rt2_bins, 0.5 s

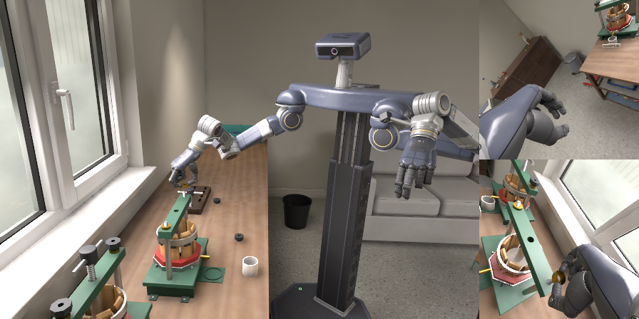R 604 -276 277, 2 1 -100, 97 -23 1, 10, tips 18 29 106, 18 64 107, 6 45 64, -10 42 57, -22 41 52. L 397 381 404, 0 0 -100, -98 -17 0, 16, tips 15 -31 125, 24 -63 125, 6 -63 125, -10 -41 66, -21 -39 60. Base. Camera 1238 610 735, -68 -66 -31, -70 72 1

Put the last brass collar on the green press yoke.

0 128 127 127 128 128 128 238 128 128 128 128 128 128 128 128 128 128 128 128 128 128 128 128 128 128 128 128 128 211 128 128 128 128 128 128 128 128 128 128 128 128 128 128 128 128 128 128
